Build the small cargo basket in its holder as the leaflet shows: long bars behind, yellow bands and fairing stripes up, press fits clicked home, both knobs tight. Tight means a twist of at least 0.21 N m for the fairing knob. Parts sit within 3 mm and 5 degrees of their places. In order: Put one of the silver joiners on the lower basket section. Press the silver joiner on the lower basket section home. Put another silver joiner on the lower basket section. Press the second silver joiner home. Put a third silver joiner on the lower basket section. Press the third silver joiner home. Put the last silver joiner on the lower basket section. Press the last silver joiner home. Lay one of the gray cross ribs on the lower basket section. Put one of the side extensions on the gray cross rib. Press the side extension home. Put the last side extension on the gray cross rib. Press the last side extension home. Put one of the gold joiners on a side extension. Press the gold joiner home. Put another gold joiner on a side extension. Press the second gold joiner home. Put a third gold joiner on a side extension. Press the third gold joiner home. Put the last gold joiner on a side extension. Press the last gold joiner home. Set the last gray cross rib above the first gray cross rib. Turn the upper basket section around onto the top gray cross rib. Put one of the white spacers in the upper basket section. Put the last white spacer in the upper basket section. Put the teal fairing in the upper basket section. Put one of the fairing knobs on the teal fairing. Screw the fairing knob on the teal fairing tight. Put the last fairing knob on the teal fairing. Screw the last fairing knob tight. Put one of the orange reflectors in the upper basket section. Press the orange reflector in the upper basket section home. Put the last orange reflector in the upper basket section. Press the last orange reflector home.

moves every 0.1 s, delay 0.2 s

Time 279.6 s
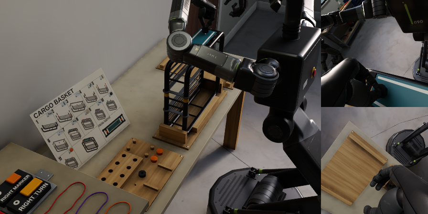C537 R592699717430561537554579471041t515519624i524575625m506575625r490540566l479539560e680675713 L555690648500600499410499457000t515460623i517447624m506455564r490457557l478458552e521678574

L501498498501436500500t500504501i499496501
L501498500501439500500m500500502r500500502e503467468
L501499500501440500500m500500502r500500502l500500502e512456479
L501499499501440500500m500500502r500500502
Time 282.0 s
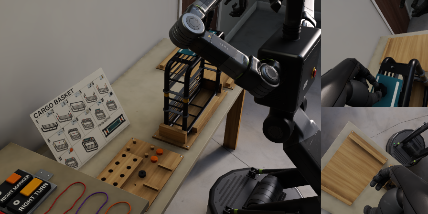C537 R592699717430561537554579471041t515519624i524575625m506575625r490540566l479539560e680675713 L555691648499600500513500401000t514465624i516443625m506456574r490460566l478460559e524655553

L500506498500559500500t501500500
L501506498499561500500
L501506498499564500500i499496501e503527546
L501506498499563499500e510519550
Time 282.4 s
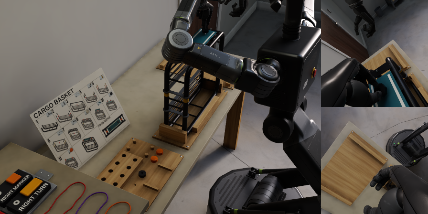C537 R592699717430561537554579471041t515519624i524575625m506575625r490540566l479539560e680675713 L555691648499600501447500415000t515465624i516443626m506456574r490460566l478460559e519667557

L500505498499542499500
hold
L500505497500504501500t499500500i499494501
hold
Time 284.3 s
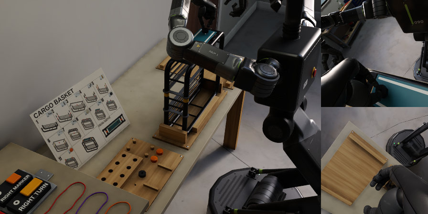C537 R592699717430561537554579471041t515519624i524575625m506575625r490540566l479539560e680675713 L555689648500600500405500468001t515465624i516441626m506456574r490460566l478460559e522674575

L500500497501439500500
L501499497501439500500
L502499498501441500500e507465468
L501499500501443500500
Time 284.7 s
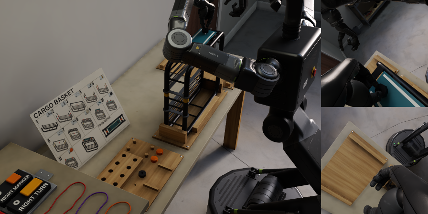C537 R592699717430561537554579471041t515519624i524575625m506575625r490540566l479539560e680675713 L555690648499600499442499419001t515465624i516441626m506456574r490460566l478460559e519667559

L501499500501443500500
L500499499501442500500e527454500
L500499498501440500500
L500498498501438500500
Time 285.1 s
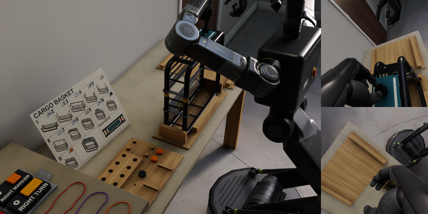C537 R592699717430561537554579471041t515519624i524575625m506575625r490540566l479539560e680675713 L555690648500600499517499401001t515465624i516441626m506456574r490460566l478460559e527650554

L501498499501435500500e545459535
L500499499500435500500
L500499499499435500500e548476547
L500499499499435500500
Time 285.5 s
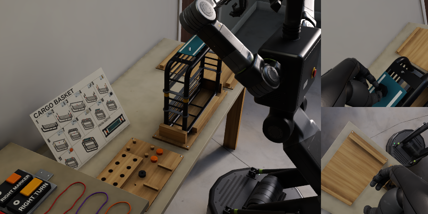C537 R592699717430561537554579471041t515519624i524575625m506575625r490540566l479539560e680675713 L555690648501600501585500447001t515465624i516441626m506456574r490460566l478460559e543635565

L501501498499444501500e525504545
L501507498499466500500e505514531
L500511498500497500500e495508508
L499508498500530500500e488498481
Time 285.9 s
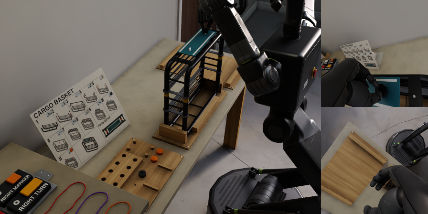C537 R592699717430561537554579471041t515519624i524575625m506575625r490540566l479539560e680675713 L555690648500600501598500518001t515465624i516441626m506456574r490460566l478460559e553633578

L500506498499554499500e472504466
L500506499498565499500
L500506499499567499500
L501506499499568500500t499500500
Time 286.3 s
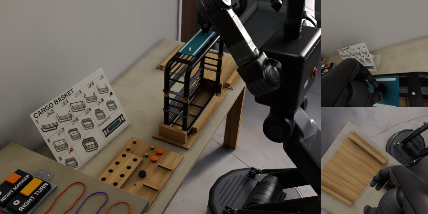C537 R592698717430561537554579471041t515519624i524575625m506575625r490540566l479539560e680675713 L555691648499600501600501493001t516465624i516442625m506456574r490460566l478460559e548634573

L501506499499566500500e457541464
L501506499499564500500e464543473
L501506499499561499500e468548484
L502506499499561499500e468565502
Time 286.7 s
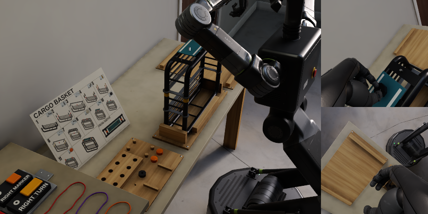C537 R592699717430561537554579471041t515519624i524575625m506575625r490540566l479539560e680675713 L555691648499600500549501413001t515465624i516442625m506456574r490460566l478460559e527650555

Re499500500 L501506499500560499500i500499501e473579523
L500506499499562499500e484570533
L500506499499564500500e497549538
L500506498499565500500i499497501
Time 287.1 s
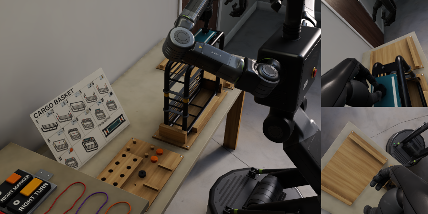C537 R592699717430561537554579471041t515519624i524575625m506575625r490540566l479539560e680675713 L555691648500600501471501404000t515465624i516444625m506456574r490460566l478460559e518675561

L501506498499565500500i499496501e514514547
L501502498500550500500e514501536
L500496498500526500500i499495501
L500495498500490500500t500499500i499494501
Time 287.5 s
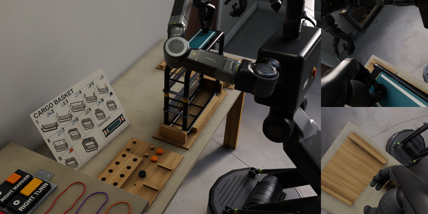C537 R592699717430561537554579471041t515519624i524575625m506575625r490540566l479539560e680675713 L555691648500600500409500458000t515465624i516444625m506456574r490460566l478460559e522681577

L501495497500459500500i500497500
L500497497500442500500i500501500e486487453
L500498497501437500500
L501498499501438500500i500502500
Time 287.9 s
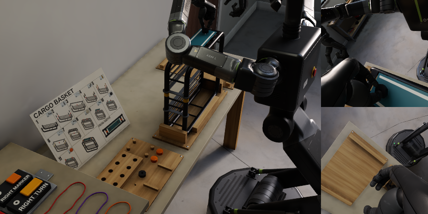C537 R592699717430561537554579471041t515519624i524575625m506575625r490540566l479539560e680675713 L555690648499600499414499448002t515465624i515439626m506456574r490460566l478460559e520680573

L502498500502439500500
L501498500501439500500
L501499499501440500500
L500499499501439500500e523455511
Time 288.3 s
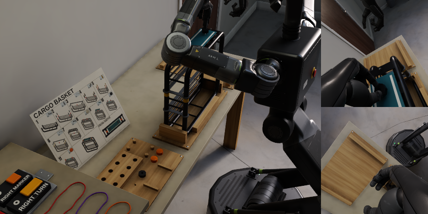C537 R592699717430561537554579471041t515519624i524575625m506575625r490540566l479539560e680675712 L555690648499600499482499402001t515464624i516441626m506456574r490460566l478460559e519669559

L500499499501437500500
L500498499501435500500e539452530
L501499499500435500500
L500498498500434500500e549463539
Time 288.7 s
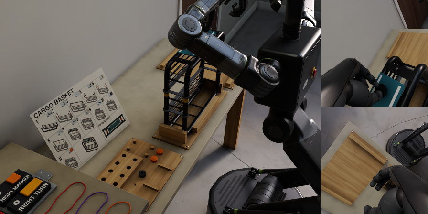C537 R592699717430561537554579471041t515519624i524575625m506575625r490540566l479539560e680675713 L555690648500600500569500428001t515464624i516441626m506456574r490460566l478460559e531648565

L500499498499433500500
L500500498500440501500
L501506499499464500500
L500510498
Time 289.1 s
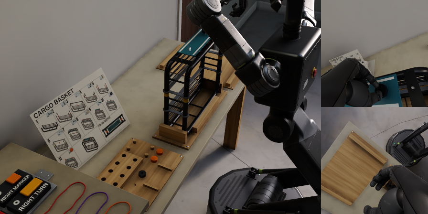C537 R592699717430561537554579471041t515519624i524575625m506575625r490540566l479539560e680675713 L555690648500600501600500498001t515464624i516441626m506456574r490460566l478460559e544639576

hold
L501506498i500499500
hold
hold
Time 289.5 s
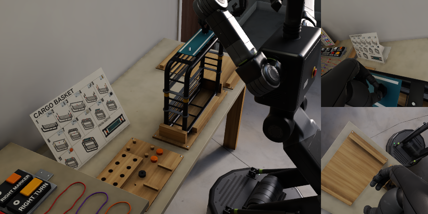C537 R592699717430561537554579471041t515519624i524575625m506575625r490540566l479539560e680675713 L555691648499600501596500529000t515465625i516443625m506456574r490460566l478460559e548639583

L500506499499525499500i499498500e496492483
L500506499499550499500e482494465
L500506498499565499500
L500506498499567499500t499501500
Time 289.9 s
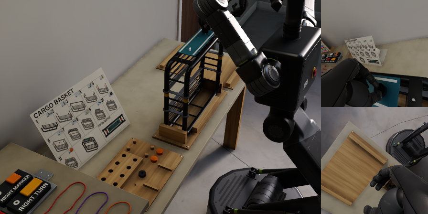C537 R592699717430561537554579471041t515519624i524575625m506575625r490540566l479539560e680675713 L555691648499600501600501500000t515464624i516442625m506456574r490460566l478460559e546637576

L500506499499567500500
L501506499499567500500
L501506499499565500500
L501506499500562500500
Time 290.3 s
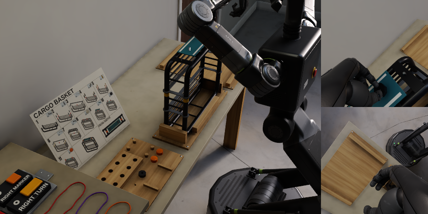C537 R592699717430561537554579471041t515519624i524575625m506575625r490540566l479539560e680675713 L555691648500600500563500422000t515464624i516442625m506456574r490460566l478460559e530648560

L501506499500560499500t499502501i500499501
L501506499499558499500e478560511
L501506499499560500500e484566528
L500506499499562500500
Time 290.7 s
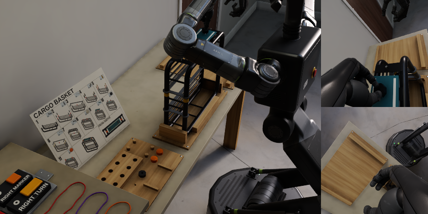C537 R592699717430561537554579471041t515519624i524575625m506575625r490540566l479539560e680675713 L555691648499600500488500401001t514465625i516442625m506456574r490460566l478460559e519666557

L500506498499564500500t501500500
L500506498499565500500i499496501e511516542
L501504498500558499500t501499499e514501537
L501498498500536499500t501498499
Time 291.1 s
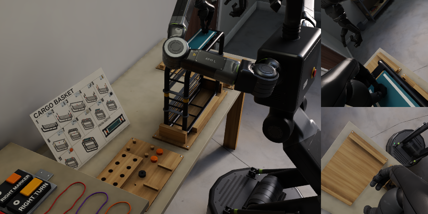C537 R592699717430561537554579471041t515519624i524575625m506575625r490540566l479539560e680675713 L555691648499600500418499443002t514466625i516443625m506456574r490460566l478460559e519681572

L500495498500505500500i499495502
L501494497500471501500t500497499
L500496497500447500500t500499500i500501500e487487457
L500498497501437500500
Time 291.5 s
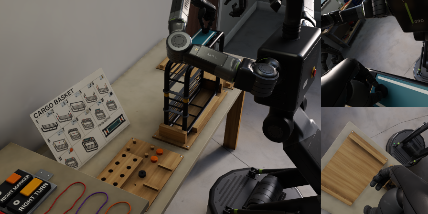C537 R592699717430561537554579471041t515519624i524575625m506575625r490540566l479539560e680675713 L555690648499600500410499456002t515465624i515439627m506456574r490460566l478460559e521678574

L500499498501437500500
L501498499501439500500i500501499
L501498500501440500500
L501498500501440500500e518452491
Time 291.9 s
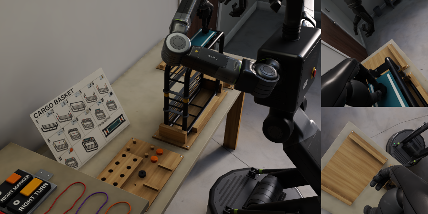C537 R592698717430561537554579471041t515519624i524575625m506575625r490540566l479539560e680675713 L555690648499600499465499406001t515464624i516441626m506456574r490460566l478460559e518672561

L501499499502440500500
L501499498501438500500e531451516
L500499499501436500500
L500498500500433500500e542461539
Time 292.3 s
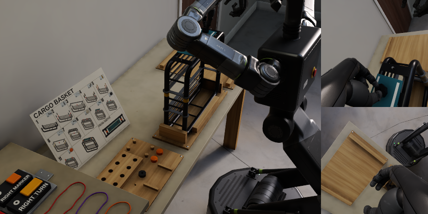C537 R592699717430561537554579471041t515519624i524575625m506575625r490540566l479539560e680675712 L555690648500600500543500410000t515464624i516442625m506456574r490460566l478460559e524655557

L500499500500433500500
L500499498500434500500e548474543
L500500498500435500500
L501503498500454500500
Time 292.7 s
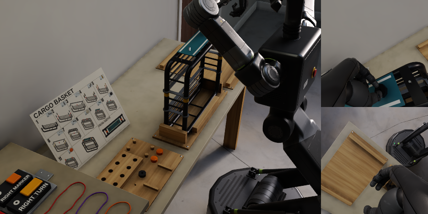C537 R592699717430561537554579471041t515519624i524575625m506575625r490540566l479539560e680675713 L555690648500600501599500488000t515464624i516442625m506456574r490460566l478460559e544638574

L501509498499480500500
L499509498499515500500e500494492
L500506498499543499500e487493470
L500506498499561499500e471503459
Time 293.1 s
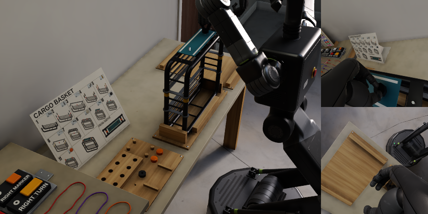C537 R592699717430561537554579471041t515519624i524575625m506575625r490540566l479539560e680675713 L555691648499600501598500521000t515465624i516443625m506456574r490460566l478460559e550636580

L500506499499566499500e459518457
L501506500499567500500i500498501e455528458
L502506501499567500500e455538461
L502506500499565499500e459544468
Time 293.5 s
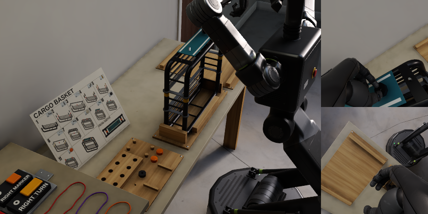C537 R592698716430561537554579471041t515519624i524575625m506575625r490540566l479539560e680675713 L555691648499600501581501442000t515465624i516443625m506456574r490460566l478460559e537640563

L501506499499562499500e464547477
L501506499499560499500e471547490
L501506499499559499500i499497501e477546501
L501506499499559499500
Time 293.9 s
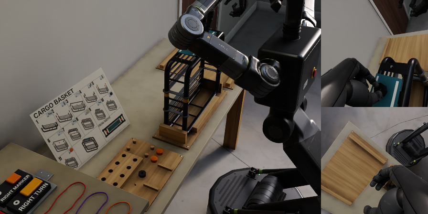C537 R592698717430561537554579471041t515519624i524575625m506575625r490540566l479539560e680675712 L555691648499600500510500401000t515465624i516443625m506456574r490460566l478460559e523656553

L501506499500560500500
L502506499500561500500i499496501
L502506499499563500500e504527546
L502505498499561499500e511517550
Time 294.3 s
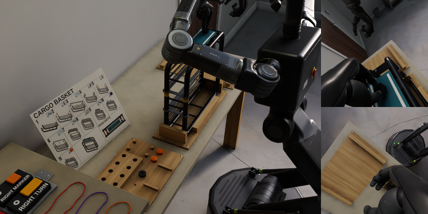C537 R592699717430561537554579471041t515519624i524575625m506575625r490540566l479539560e680675713 L555691648499600501436500423000t515465624i516443625m506456574r490460566l478460559e519671562

L502500498499542499500i499495502
L501495498500520499500i499494502
L501494497
Li500499500
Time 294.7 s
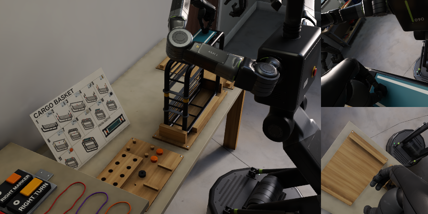C537 R592699717430561537554579471041t515519624i524575625m506575625r490540566l479539560e680674712 L555691648500600500405500469001t515465624i516442626m506456574r490460566l478460559e522675574

Li501503499
hold
Li500502499
L500500499500486500500
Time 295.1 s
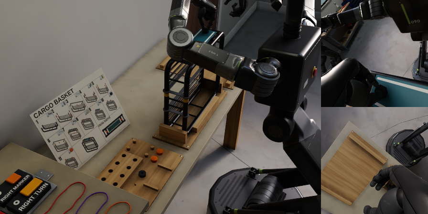C537 R592699717430561537554579471041t515519624i524575625m506575625r490540566l479539560e680674712 L555690648500600500404500471001t515464624i516440626m506456574r490460566l478460559e522675575

L500500499500463501500e490492468
L500499498500445500500
L500498497501439500500
L501497498501440500500e502469461
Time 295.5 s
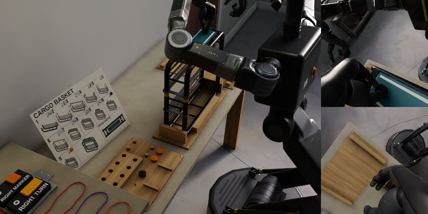C537 R592699717430562537554579471041t515519624i524575625m506575625r490540566l479539560e680675713 L555691648499600499424499435000t515464624i516442625m506456574r490460566l478460559e520672566

L501498499501442500500
L501499499501442500500
L501499499501443500500e522455493
L501498499501442500500
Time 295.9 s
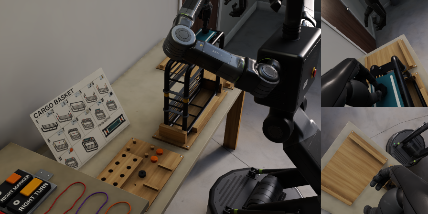C537 R592699717430561537554579471041t515519624i524575625m506575625r490540566l479539560e680675713 L555690648500600499494499400000t515464624i516442625m506456574r490460566l478460559e522659554

L501498499501440500500
L500499499501437500500e542456529
L500499499500434500500
L500498499500434501500
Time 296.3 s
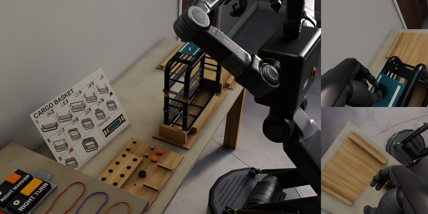C537 R592699717430561537554579471041t515519624i524575625m506575625r490540566l479539560e680675713 L555690648501600500569500427000t515464624i516442625m506456574r490460566l478460559e535641559

L500499498499434501500e546481548
L500499498500434500500e537495550
L501503498500451500500e517509540
L501510498
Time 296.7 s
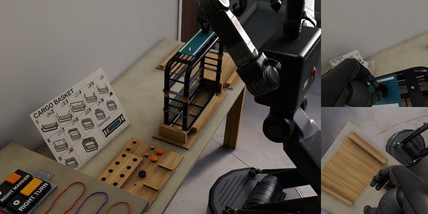C537 R592699717430561537554579471041t515519624i524575625m506575625r490540566l479539560e680675713 L555690648500600501600500508000t515464624i516442625m506456574r490460566l478460559e552633576

L500510498499511499500e494502497
L500506498499541499500e484497474
L501506499499560499500e466508462
L501506499499567499500i500498501
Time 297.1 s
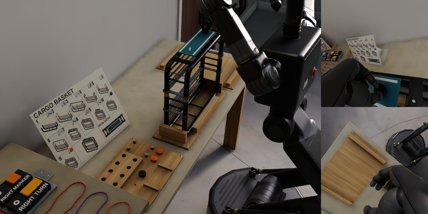C537 R592698717430561537554579471041t515519624i524575625m506575625r490540566l479539560e680674713 L555692648499600501600501506001t515466625i516443625m506456574r490460566l478460559e550634576

L501506500499568499500
L501506500499567500500i500498501
L501506499499565500500e460543468
L501506499499562500500e467544477
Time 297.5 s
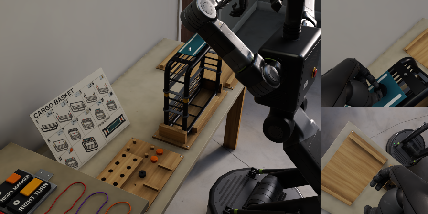C537 R592699717430561537554579471041t515519624i524575625m506575625r490540566l479539560e680675713 L555691648499600501567501426000t515465624i516443625m506456574r490460566l478460559e532644560

L501506499499560499500e471549489
L502506499499558499500i499497501e472565509
L501506499499559499500e478569523
L500506499499561499500i499496501e489556533
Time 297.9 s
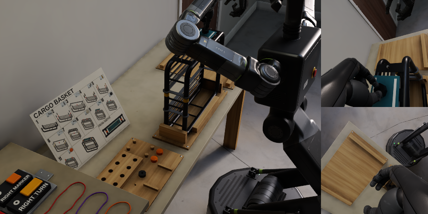C537 R592699717430561537554579471041t515519624i524575625m506575625r490540566l479539560e680675713 L555691648499600501493501400000t515465624i516443625m506456574r490460566l478460559e520663555

L501506499499563500500
L501506498499565500500i499495501
L501505498499563500500
L501500498499543499500e513502535
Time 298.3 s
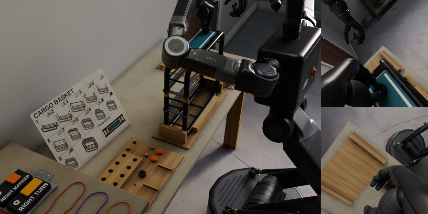C537 R592699717430561537554579471041t515519624i524575625m506575625r490540566l479539560e680675713 L555691648499600501429500429000t515465624i516443625m506456574r490460566l478460559e518677564

L501495498499516500500
L501494497500480500500i499494502e494490480
L501495497500453500500i500498500e488487461
L500498497501439500500i501502499e488483451
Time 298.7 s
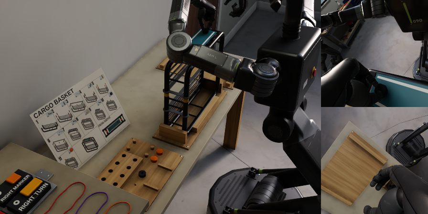C537 R592699717430561537554579471041t515519624i524575625m506575625r490540566l479539560e680675713 L555691648499600500408499460002t515465624i515439626m506456574r490460566l478460559e521678575

L500499498501437500500i501503499
L501499499501439500500e504461463
L501498500501441500500e513450472
L501498499501442500500
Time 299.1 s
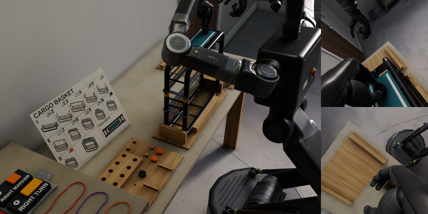C537 R592699717430561537554579471041t515519624i524575625m506575625r490540566l479539560e680675713 L555691648499600499468499405001t515464624i516441626m506456574r490460566l478460559e519669558

L501499499501441499500
L501498499501439500500e530454514
L500498499501436500500
L500498499501434501500e542458535
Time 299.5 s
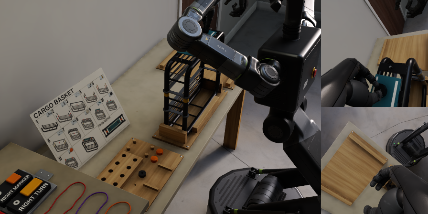C537 R592699717430561537554579471041t515519624i524575625m506575625r490540566l479539560e680675713 L555690648501600499545499411001t515464624i516441626m506456574r490460566l478460559e528650557

L500499499500434501500e548463541
L500499499500434500500e550471544
L500499498500434500500
L501501498500445500500e528501542
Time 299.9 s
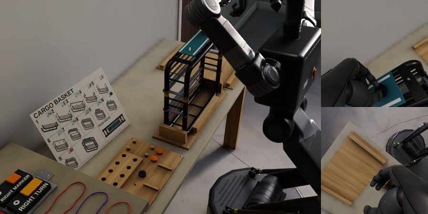C537 R592699717430561537554579471041t515519624i524575625m506575625r490540566l479539560e680675713 L555690648500600500595500469001t515464624i516441626m506456574r490460566l478460559e540638567

L501507498499469500500
L500511498e497511514
hold
Li499499500
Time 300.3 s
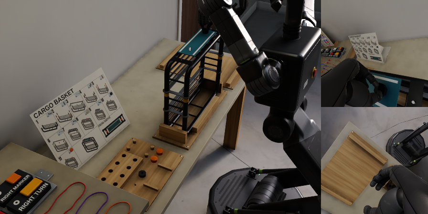C537 R592699717430561537554579471041t515519624i524575625m506575625r490540566l479539560e680675713 L555692648499600501596500529000t515464624i516442625m506456574r490460566l478460559e552636581

L501506499
hold
L501506499499503499500i499499501
L500506499499523499500t500501500e497493485
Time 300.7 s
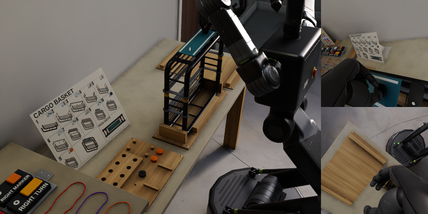C537 R592699717430561537554579471041t515519624i524575625m506575625r490540566l479539560e680675713 L555692648499600501596500529000t515464624i516442625m506456574r490460566l478460559e551637582

L500506499499547499500e484494468
L501506499499563499500e464509459
L501506499499567499500i499497501e453525458
L501507500499568499500e452534459
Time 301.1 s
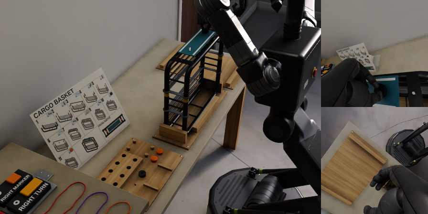C537 R592699717430561537554579471041t515519624i524575625m506575625r490540566l479539560e680675713 L555692648499600501600501491000t515465624i516443625m506456574r490460566l478460559e549634575

L501507500499568500500e456540462
L501507499499565500500e461544469
L501507499499561500500
L501506499499559499500i499497500e471551492
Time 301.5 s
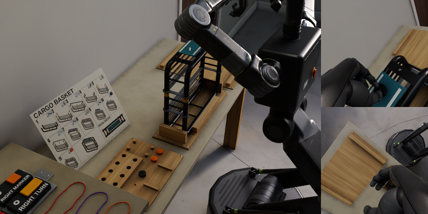C537 R592699717430561537554579471041t515519624i524575625m506575625r490540566l479539560e680675713 L555692648499600501546501411001t515465624i516443626m506456574r490460566l478460559e528649556

L501506499499559499500e473565511
L501506499499559499500e481562524
L501506499499559500500
L501506498499562500500i499496501
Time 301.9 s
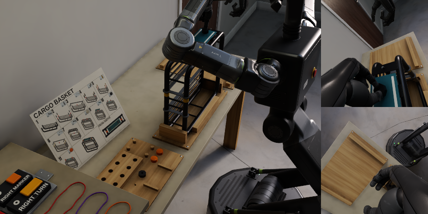C537 R592699717430561537554579471041t515519624i524575625m506575625r490540566l479539560e680675713 L555692648499600501470500404001t515465624i516443625m506456574r490460566l478460559e518670558

L501506498499565500500t500499500
L501504498499561499500
L501499498499540499500
L501495498500511500500i499495502e505495510
